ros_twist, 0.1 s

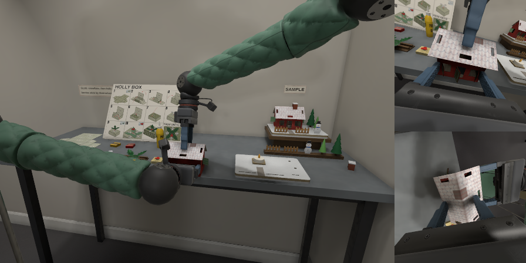R 623 -247 91, -27 -1 -96, -96 -1 27, 60. L 563 -247 37, 97 1 -26, 1 -100 0, 92. Base. Camera -32 -415 334, 94 19 -28, 20 -98 0

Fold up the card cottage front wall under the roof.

right_twist: {linear: {x: -0.004, y: 0.003, z: -0.013}, angular: {x: 0.01, y: -0.54, z: 0.01}}
right_gripper: {position: 0.060}
left_twist: {linear: {x: -0.003, y: -0.001, z: 0.002}, angular: {x: 0.00, y: 0.00, z: 0.00}}
left_gripper: {position: 0.092}
cmd_vel: {linear: {x: 0.000, y: 0.000}, angular: {z: 0.00}}
